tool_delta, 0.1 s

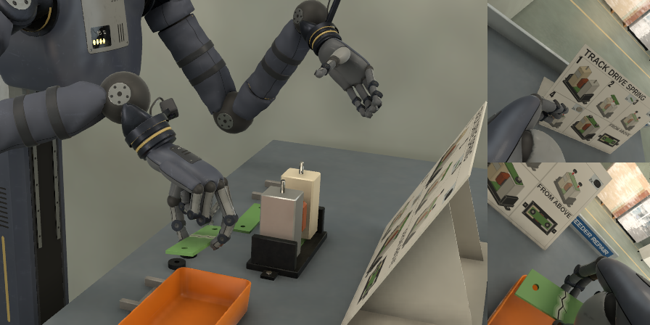R -45 450 1015, 5 99 -15, 93 -10 -35, 35, tips 15 20 124, 24 71 125, 6 71 125, -10 42 56, -22 42 51. L 200 321 1406, -22 33 -92, -90 -44 5, 96, tips 15 12 123, 21 -106 124, 4 -106 125, -13 -107 122, -28 -104 102. Base. Camera 585, 1 32 95, 100 -3 0

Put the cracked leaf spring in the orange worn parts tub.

R469497524509497499485t501515497i498493498m500492498r500500500l500500500 L500500500 B500500500
